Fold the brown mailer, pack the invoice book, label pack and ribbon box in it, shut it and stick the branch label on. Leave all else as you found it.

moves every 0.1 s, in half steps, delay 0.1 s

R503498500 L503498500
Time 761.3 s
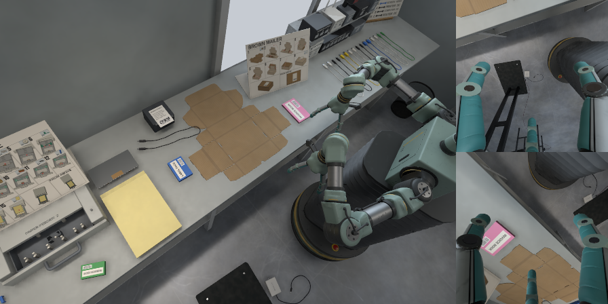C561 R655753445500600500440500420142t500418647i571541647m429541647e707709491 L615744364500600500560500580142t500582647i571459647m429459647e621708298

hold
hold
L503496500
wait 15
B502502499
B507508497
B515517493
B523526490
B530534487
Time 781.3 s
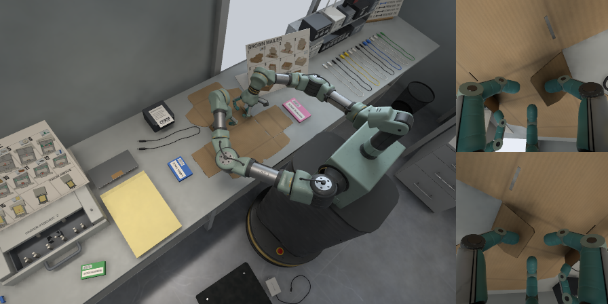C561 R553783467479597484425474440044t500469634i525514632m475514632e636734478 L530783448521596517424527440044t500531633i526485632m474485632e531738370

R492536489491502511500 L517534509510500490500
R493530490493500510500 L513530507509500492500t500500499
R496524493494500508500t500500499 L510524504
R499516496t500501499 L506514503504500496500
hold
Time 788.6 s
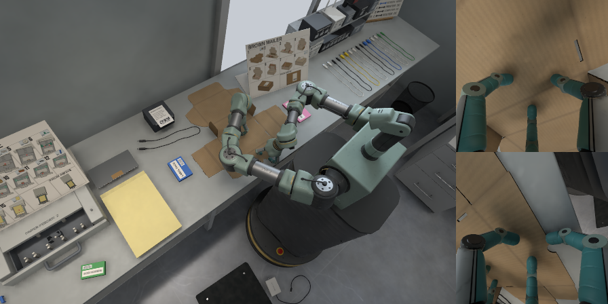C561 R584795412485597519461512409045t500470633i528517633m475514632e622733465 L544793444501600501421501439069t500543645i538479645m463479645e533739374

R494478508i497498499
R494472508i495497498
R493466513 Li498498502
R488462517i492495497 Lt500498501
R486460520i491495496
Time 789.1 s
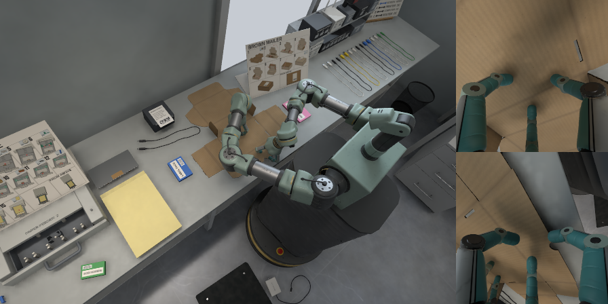C561 R584791413485597519461512409048t500470633i531518635m475514632e622731465 L544793444501600501421501439069t500543645i537478645m463479645e533739374

R487462521i496498498
R486464520i501500500 Lt500499500i498498501
R487470518
R497480506i502501501 Lm496498501
R511492489
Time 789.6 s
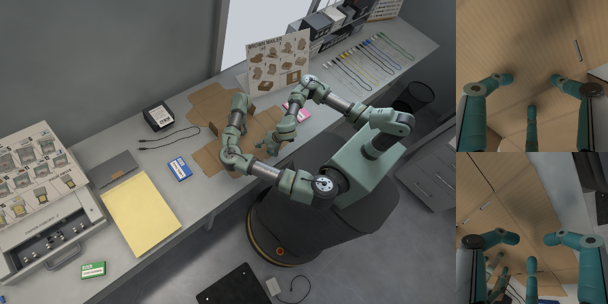C561 R581785417485597519461512409042t500470633i524514632m475514632e623726467 L544793444501600500421500439069t500542646i537478646m463478645e533739375

R523506475
R530518468
R541528474507500504500
R554532484511500509500 Lm495497502
R562536507518500513500
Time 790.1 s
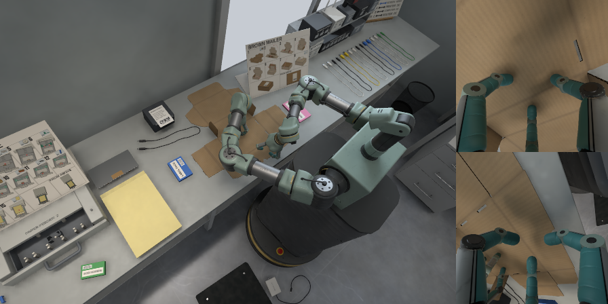C561 R584786414485597520461512409043t500470633i526515633m475514632e621726466 L544793444501600500421501439069t500543646i537478646m463479645e533739374

R560536525518500516500
R545528529514500512500 Lm495497501
R527516522
Lt500500499
hold
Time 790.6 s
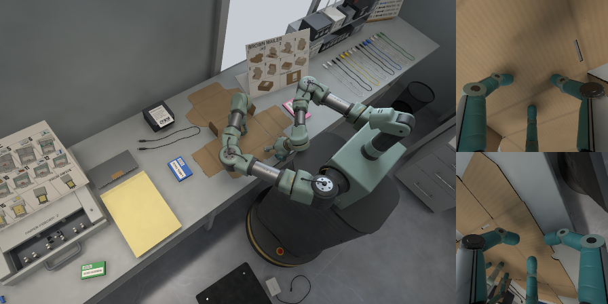C561 R593792416477593529460518410043t500470633i526515633m475514632e622728466 L544793444501600501421501439069t500543646i537478646m463479646e533739374

hold
Li498498501
R497500497 Lt500500501
R475500477496500496500 L501522499
R450502451489500491500 L501524499
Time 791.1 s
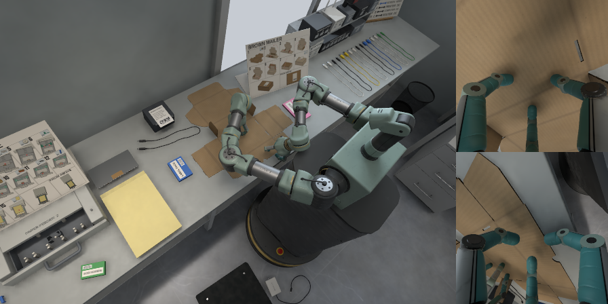C561 R594792417477593530460519410043t500470633i526515633m475514632e622728467 L544793444501600501421501439069t500543645i537479645m463479645e533739374

R427504431485500487500 L501526499
R418506424482500487500
R429512438485498490500 Lt500501501
R445520458489498494500
R463518485
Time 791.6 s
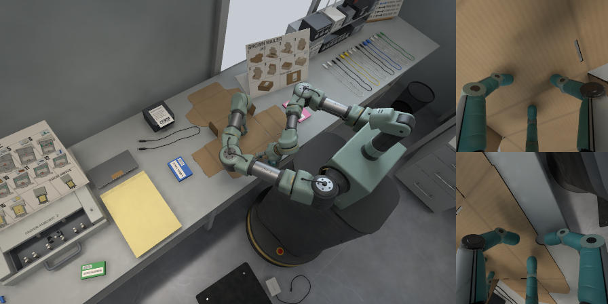C561 R582793405483596522461514409043t500470633i526515633m475514632e616732458 L544793444501600501421501439069t500542645i537479645m463479645e533739374

R476514504496500499500
R483506514 Lt500502500i499498501
R487504518 Lm495496502
R488502517i501501501e503494506
R488502517e503486509
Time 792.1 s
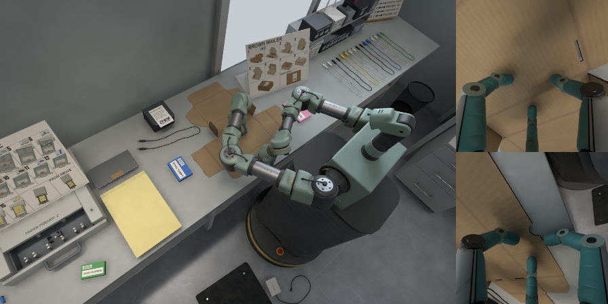C561 R577795404485597519462512408043t500470633i525514632m475514632e616734456 L544793444500600500421501439069t500543645i537479645m463479645e533739375

Re501484507
Ri501501502
Lt500502501
hold
R498504507i498500502 Li499497502m495495502
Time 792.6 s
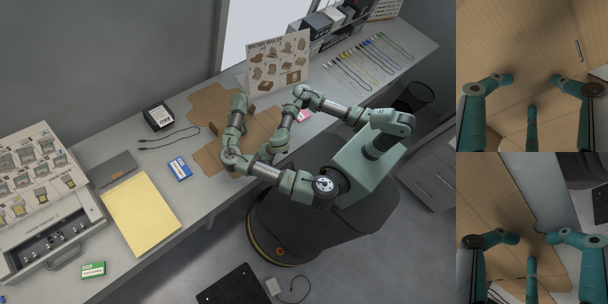C561 R576795405485597518462511408045t500470633i528516632m475514632e616732457 L544793444500600501421501439069t500543645i537479645m463479645e533739374

hold
Ri497500502
R494504511
R493502515i496499501
R491502517
Ri495499501 Lt500503501
Ri493498500 Lm495495501
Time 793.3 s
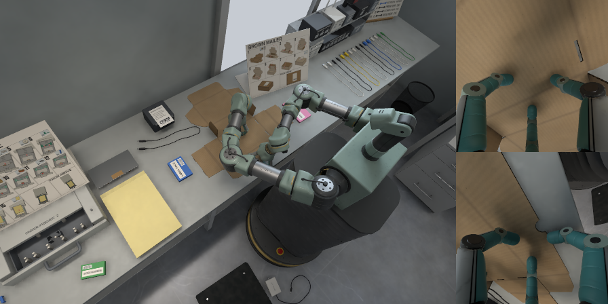C561 R575795406486597518462511408047t500470633i530517633m475514632e616732457 L544793444500600501421501439069t500542645i537479645m463479646e533739374

Ri492497500
Ri491496500
Ri490495499
Ri489495499
R494502511i488495498
R493498513i487494498
R493496513 L503526497t500504501
R493492513i486493497
R493490513i485493496
